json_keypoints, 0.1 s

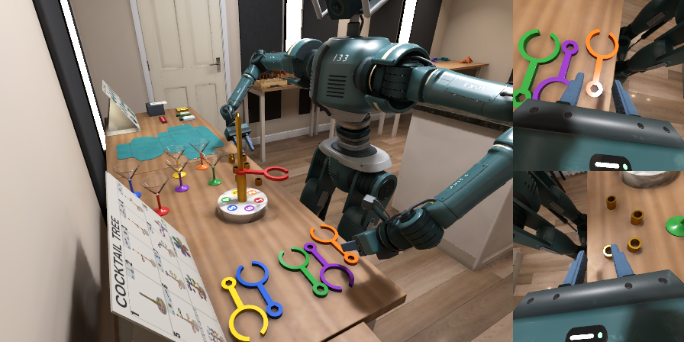R 277 -307 76, -8 78 -62, 99 10 0, 42. L 275 360 61, 0 -70 -71, -100 0 0, 50. Base. Camera 741 766 566, -38 -80 -46, -90 44 -2
{"right": {"points": [286.7, -400.7, 149.9, 245.9, -310.3, 75.5, 307.8, -303.8, 75.5]}, "left": {"points": [274.7, 444.0, 147.1, 240.2, 360.1, 61.2, 309.8, 360.0, 61.5]}, "base": [0.0, 0.0, 0.000]}

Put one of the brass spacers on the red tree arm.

{"right": {"points": [258.9, -447.1, 140.0, 243.6, -346.3, 69.4, 305.1, -356.1, 69.7]}, "left": {"points": [275.0, 444.0, 147.0, 240.4, 360.2, 61.1, 310.1, 360.1, 61.4]}}
